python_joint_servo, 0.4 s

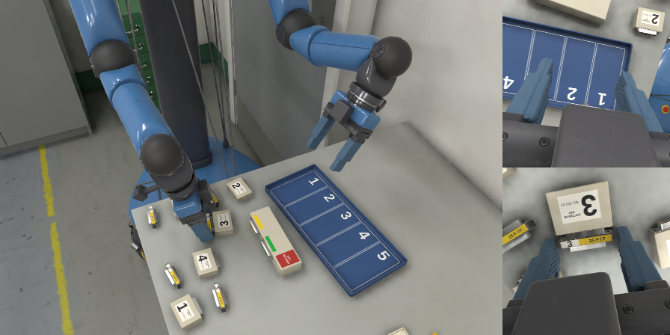R joints -9 30 65 14 -90 -73, 613 -73 17, 3 26 -97, 99 -13 0, 63. L joints 11 30 83 37 -107 -75, 622 191 150, 14 -55 -82, -97 -24 0, 68. Torso joints 656. Camera 1178 -143 769, -66 21 -72, 31 95 -1
right.servo_j([-0.161, 0.522, 1.131, 0.250, -1.575, -1.266])
right.gripper.move(0.063)
left.servo_j([0.192, 0.523, 1.447, 0.639, -1.867, -1.301])
left.gripper.move(0.068)
torso.move(0.656)

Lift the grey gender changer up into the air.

right.servo_j([-0.162, 0.522, 1.131, 0.250, -1.574, -1.266])
right.gripper.move(0.038)
